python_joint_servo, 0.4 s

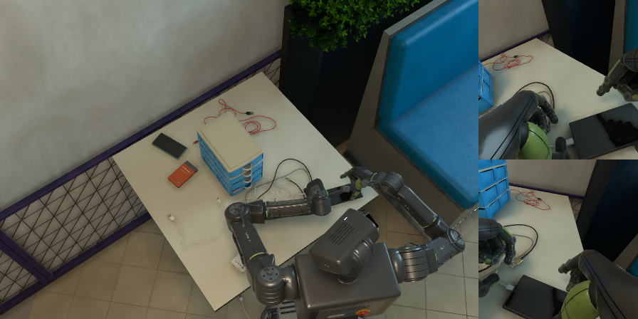R joints 23 48 -23 121 -125 69 -139, 454 -174 62, -5 42 -91, 99 14 1, 60, tips 15 -6 124, 15 95 127, 7 43 74, -10 40 66, -21 39 60. L joints 67 14 -84 113 27 -92 112, 439 -74 56, 9 -36 -93, -97 -23 0, 12, tips 17 -28 107, 17 -66 108, 6 -43 74, -10 -40 66, -22 -39 60. Torso joints 311. Base. Camera -373 341 1812, 50 -5 -86, -15 -99 -2
right.servo_j([0.407, 0.832, -0.401, 2.104, -2.182, 1.212, -2.418])
right.gripper.move(0.060)
right.move_thumb(0.015, -0.006, 0.124)
right.move_index(0.015, 0.095, 0.127)
right.move_middle(0.007, 0.043, 0.074)
right.move_ring(-0.010, 0.040, 0.066)
right.move_little(-0.021, 0.039, 0.060)
left.servo_j([1.161, 0.248, -1.471, 1.968, 0.468, -1.598, 1.962])
left.gripper.move(0.012)
left.move_thumb(0.017, -0.028, 0.107)
left.move_index(0.017, -0.066, 0.108)
left.move_middle(0.006, -0.043, 0.074)
left.move_ring(-0.010, -0.040, 0.066)
left.move_little(-0.022, -0.039, 0.060)
torso.move(0.311)
base.move(0.000, 0.000, 0.000)

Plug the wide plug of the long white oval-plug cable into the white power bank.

right.servo_j([0.408, 0.831, -0.403, 2.113, -2.188, 1.217, -2.410])
right.move_index(0.015, 0.100, 0.125)
left.servo_j([1.160, 0.254, -1.470, 1.979, 0.466, -1.601, 1.965])
left.move_ring(-0.010, -0.041, 0.065)
left.move_little(-0.021, -0.039, 0.060)
base.move(-0.015, 0.024, -0.054)
